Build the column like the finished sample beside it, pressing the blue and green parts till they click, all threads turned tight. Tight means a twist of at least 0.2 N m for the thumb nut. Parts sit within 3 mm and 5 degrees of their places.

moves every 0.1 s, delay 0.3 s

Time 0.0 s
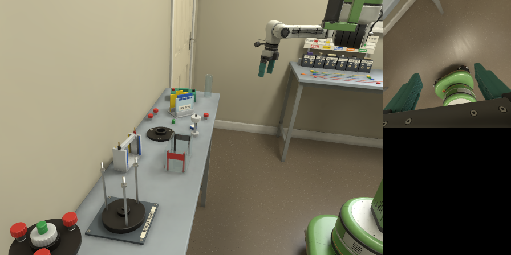C527 R602611623496600499561503579094e691549618

hold
R490498496501498503500
R473496491502496506500
R458494486504493509500
R451493483504492512500
R449492482505491513500
R448492482505491513500
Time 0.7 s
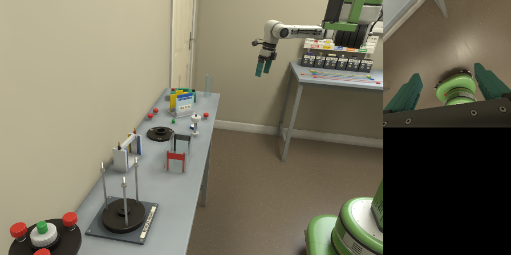C527 R592609619488599501557505582094e685552619

R448492482505492512500
R448492482505492512500
R448492482506492513500
R448492482506492513500
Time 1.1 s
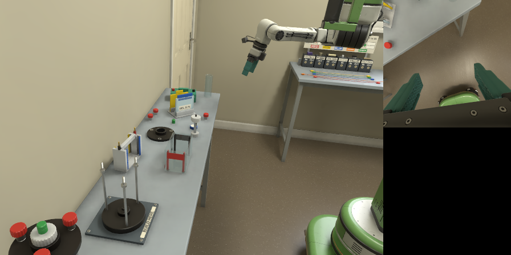C527 R571606611470595505544509589094e673557622

R449491482507492512500
R449491482507492512500
R448491482507493513500
R449491482508493512500
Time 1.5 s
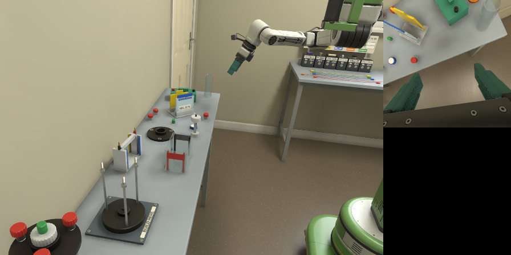C527 R550603602453588508532509594094e658563623

R450491482507493511500
R452491483506494510500
R458492485505495509500
R465494487504497506500
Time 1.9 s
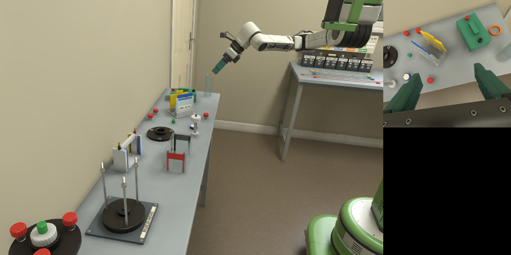C527 R528599593438578510520504598094e642567622

R477496492503498504500
R490498497
R499499500
hold
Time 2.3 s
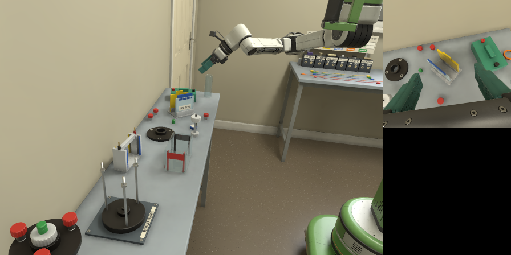C527 R514597587431571510515500599094e630569619

hold
R509500498
R518500496
R524499495
R523499496
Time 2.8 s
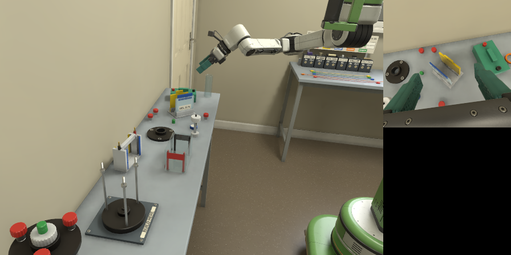C527 R513596587430571511515500599094e631569619

R515500497
hold
hold
hold
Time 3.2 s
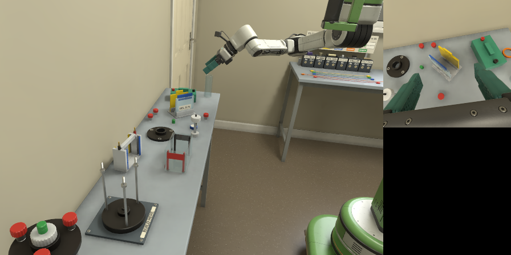C527 R522596586430570511515500599094e637570620

hold
B501499500
B503494500
B506488500
B509482500
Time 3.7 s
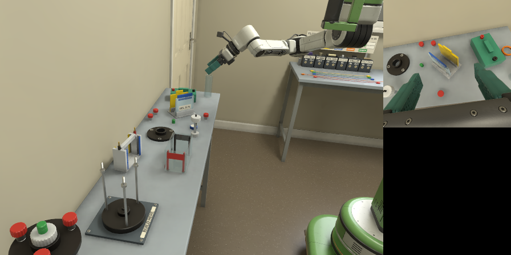C527 R523596586430571511515500599094e638571620

B512476500
B515470500
B518465500
B520460499
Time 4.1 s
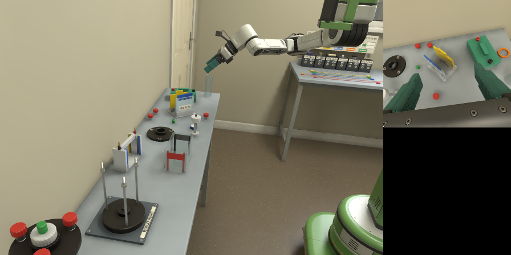C527 R521596594430571511515500599094e636571628

B522455499
B525450500
B527447500
B529444500
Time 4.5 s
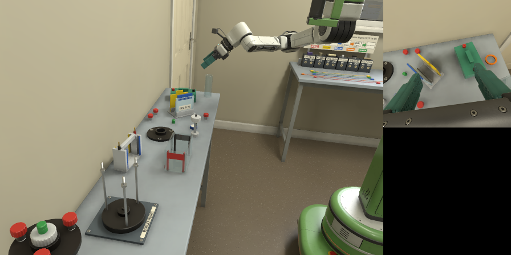C527 R518596613430571511515500599094e633571648

B530441499
B531439499
B531437500
B532436500
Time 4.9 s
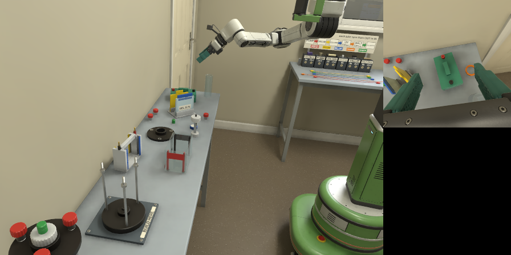C527 R512596641430571511515500599094e627571675

B532436499
B532437499
B532438500
B531439500
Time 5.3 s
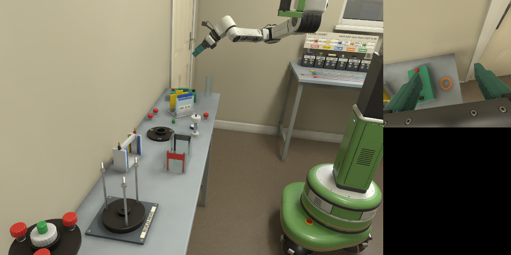C527 R507597672430571511515500599094e621571706

B530441500
B528444499
B526447499
B525451500
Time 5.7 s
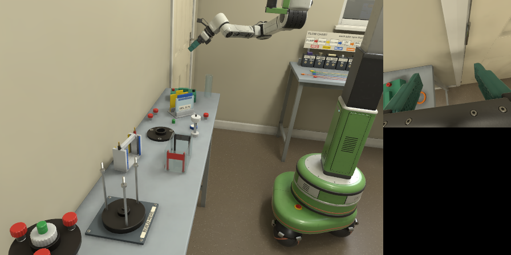C527 R501596702430571511515500599094e616571735

B523455500
B520460500
B517465500
B515471499
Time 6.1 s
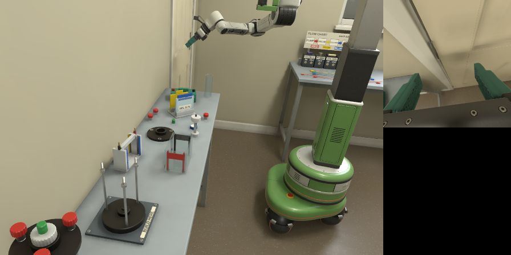C527 R496597726430571511515500599094e611571760

B512477499
B509483500
B506489500
B503495500
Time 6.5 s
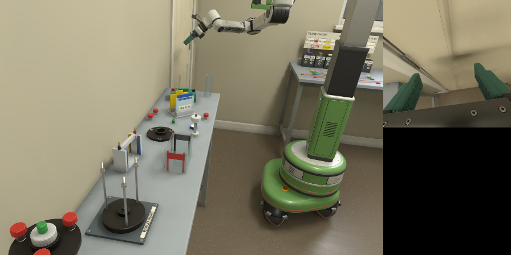C527 R494597741430571511515500599094e609571774

hold
hold
hold
R501508484500495500468
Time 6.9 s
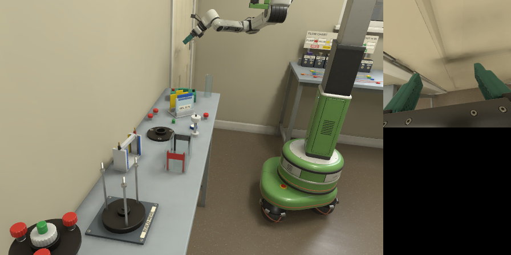C527 R493596744430571511515500599094e608571778

R503516466499490500500
R504522454499487501500
R504524451499486501500
R505525449499485501500
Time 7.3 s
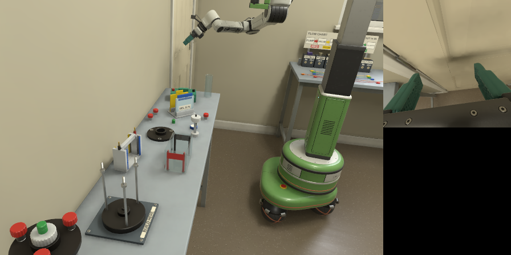C527 R494600737430571506509500600094e607573777

R505525449499485501500
R505525449499485501500e493520489
R505525449499485501500e492520488
R505524449499485502500e492519487
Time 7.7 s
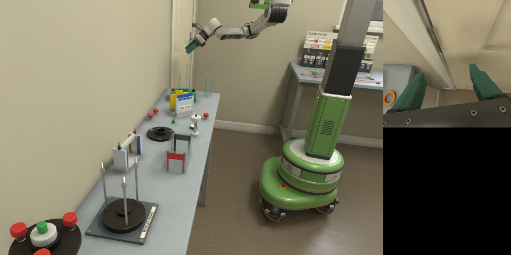C527 R497610717429570490488501599069e606580773

R505524449499485502500e492518487
R505525450499486503500
R506525450499486503500
R506525450499485503500
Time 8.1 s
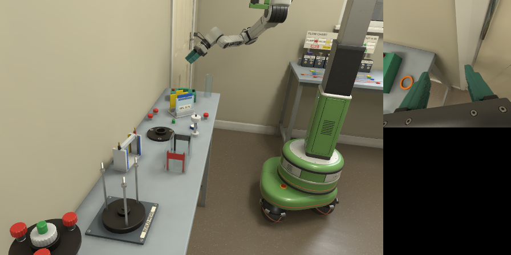C527 R499621695431568474467502594062e603589767

R505524449499485504500e489518483
R504525452499486504500e490520481
R502526456499487503500
R497526467499490503500
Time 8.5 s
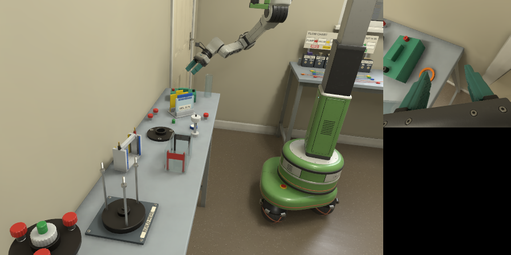C527 R503631674435564459447501585062e598596760

R494524478499493502500
R495515490
R498505497
hold
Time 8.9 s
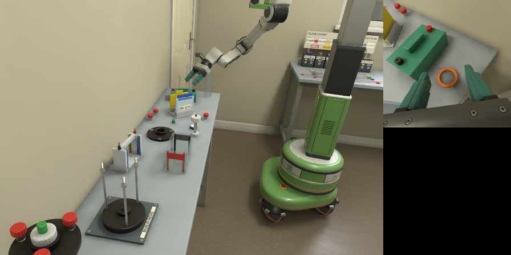C527 R502642659439561449435500576062e594602753

hold
hold
R495510497
R491520493
R490521492e498513484
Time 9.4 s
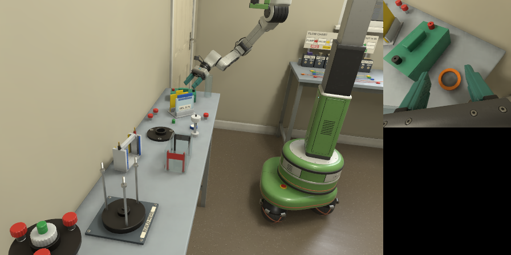C527 R502644659440561448435500576062e593602753

R493516494500500501500e500511487
R496509496e500506493
Re500502498
hold
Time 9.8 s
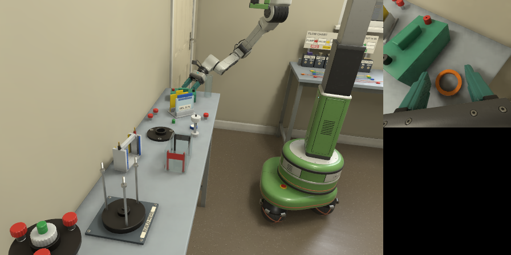C527 R498651656439560448435500576062e592607747

R500500500500500500480
R500500500
hold
hold
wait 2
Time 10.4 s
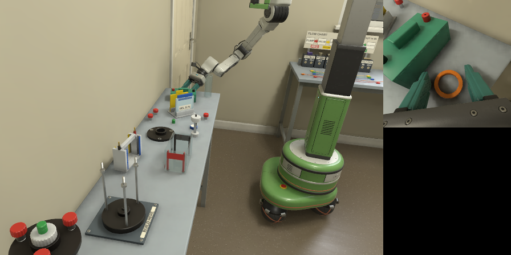C527 R498652655439560448435500576062e592607747

hold
hold
R500500500500500500492
hold
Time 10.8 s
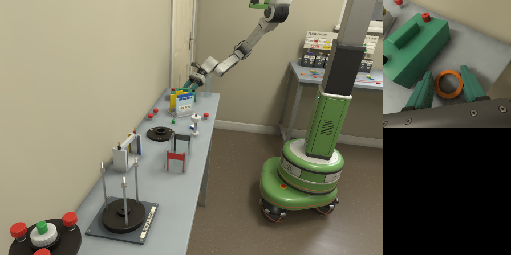C527 R498652655439560448435500576048e592607747

hold
R505486504500501500500
R510471509500504499500
R511459511500508498500e508495510
R509455509501511498500e506500503
R507456507501511499500e501501499
R505461504501511499500e496502496
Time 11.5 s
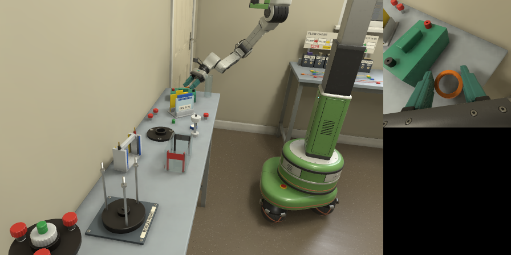C527 R501642658437561452439500579048e594605750

R501473495500510499500e489507487
R497483484500509499500e484513476
R493492472500510499500e478520462
R491495463501511499500e473521452
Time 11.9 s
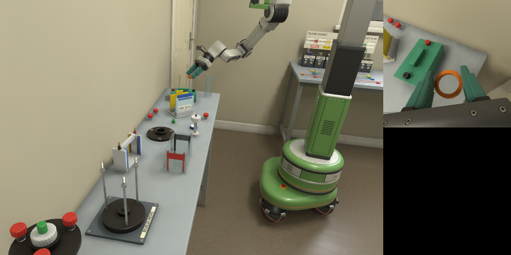C527 R503626660432563462452500588048e593606748

R492492463501511500500
R495485470500509500500
R498479478500507500500
R500477485500504500500
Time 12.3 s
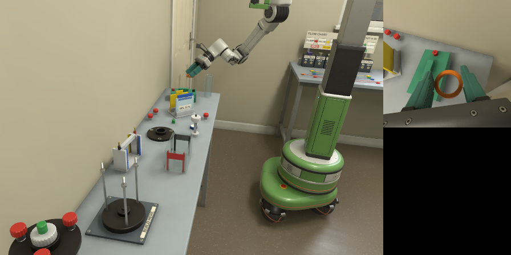C527 R500623646428564474466500594048e583614730

R501484492500502501500
hold
R500499499
hold
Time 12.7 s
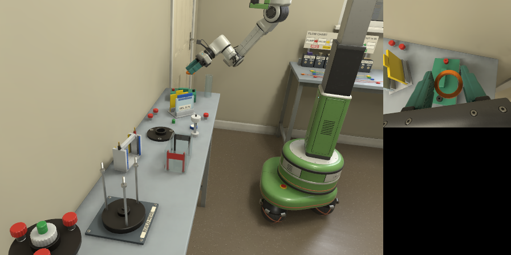C527 R500615639426564479473500596048e575613721

hold
hold
B500503500
B499507500
B498511500
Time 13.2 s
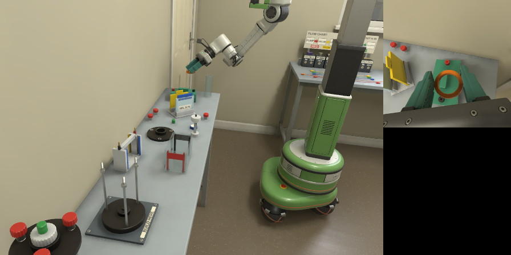C527 R500615639426564479473500596048e575613721

B497514500
B497517500
B497521500
B496524501
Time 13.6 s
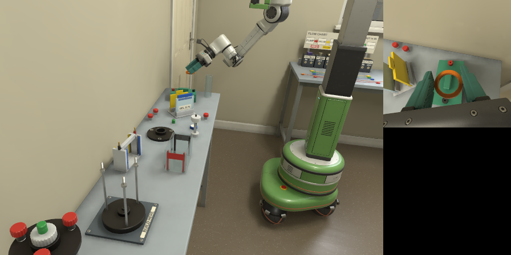C527 R500615635426564479473500596048e574613717

B495527501
B495530500
B495534500
B494537501
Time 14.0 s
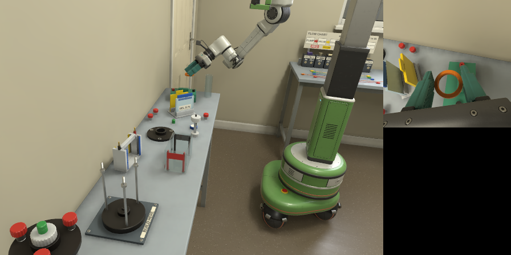C527 R499615624426564479472500596048e573613706

B493539501
B493541501
B493544501
B493546500
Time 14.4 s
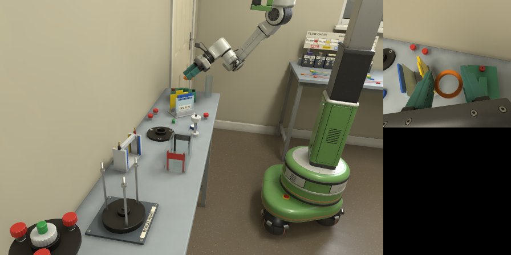C527 R497615610426564479472500596048e572613694

B492548500
B491550501
B491552501
B491553501
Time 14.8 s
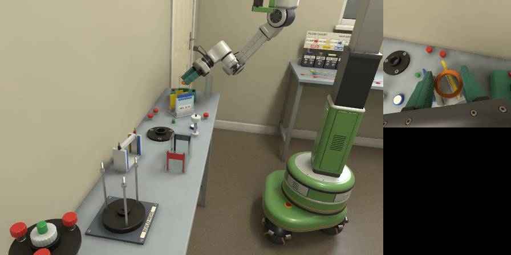C527 R495615590426564478472500596048e569613675

B491554501
B491555501
B491556501
B491556501
